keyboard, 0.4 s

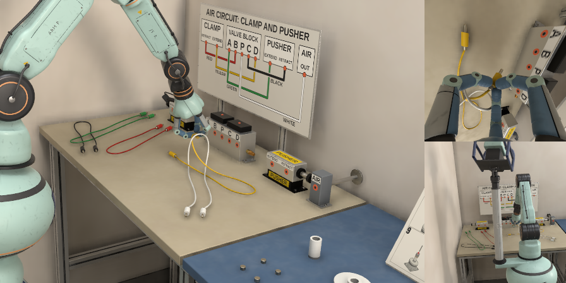R -21 588 1683, 27 92 29, 90 -35 26, 9, tips 0 -14 133, 8 5 130, -10 9 134. Base. Camera 671, 2 34 94, 100 -4 0

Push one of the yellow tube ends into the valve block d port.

> d14 f2 s11 i6 e15 l5 x9 thumb 0 2 0 index -1 -1 0 middle 1 0 0
